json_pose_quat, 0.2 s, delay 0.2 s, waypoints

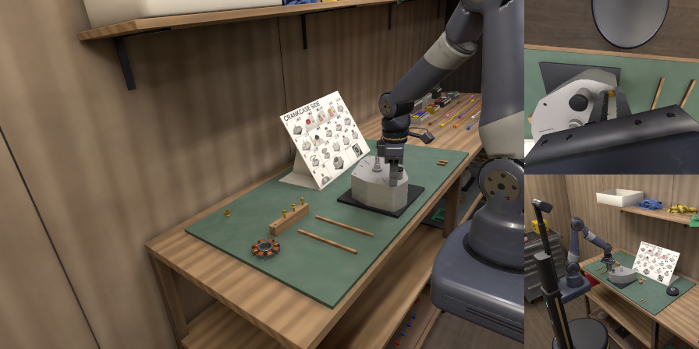R 360 -115 124, 0 0 -100, -36 93 0, 17. Base. Camera -8 766 581, 66 -64 -40, -73 -67 -13
{"arm": {"position": [0.360, -0.115, 0.124], "rotation": [0.000, -0.181, 0.984, 0.001], "gripper": 0.017}, "base": [0.000, 0.000, 0.000]}

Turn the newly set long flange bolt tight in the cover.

{"arm": {"rotation": [0.000, -0.616, 0.788, 0.000]}, "base": [0.000, 0.001, 0.000]}
